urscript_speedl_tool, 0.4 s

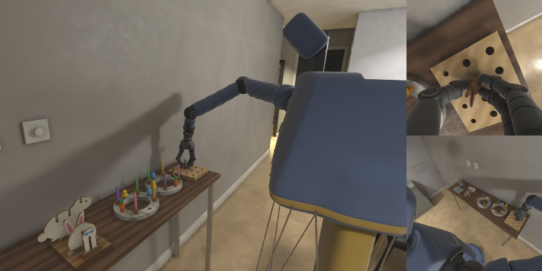R -105 606 1434, -9 100 -4, 87 9 49, 20, tips 0 -23 177, 15 20 178, -15 19 179. Base. Camera 659, 1 26 96, 100 -3 0

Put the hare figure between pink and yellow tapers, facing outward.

speedl(in_tool([0.001, -0.006, -0.048, 0.00, 0.00, 0.00]), a=5)
rq_move(247)
set_thumb([0.000, 0.000, 0.000])
set_index([0.000, 0.000, 0.000])
set_middle([0.000, 0.000, 0.000])
set_base([0.000, 0.000, 0.000])
